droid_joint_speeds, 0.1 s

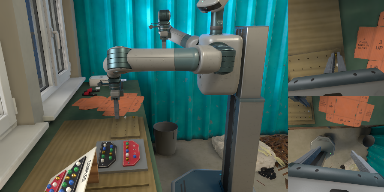R joints 111 57 -67 142 -50 104 -88, 324 -262 336, 0 0 -100, 0 -100 0, 128. L joints 94 17 -110 95 92 -71 88, 593 29 38, 0 0 -100, 17 -98 0, 11. Torso joints 635. Base. Camera 300 1240 537, 10 -95 -29, -99 -10 -3

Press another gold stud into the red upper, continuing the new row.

[0.01, 0.00, 0.00, 0.01, 0.01, 0.00, 0.01, 0.00, 0.17, 0.09, 0.10, 0.14, 0.13, -0.14, 0.01, 1.00, 0.000, 0.000, 0.000, 0.00]
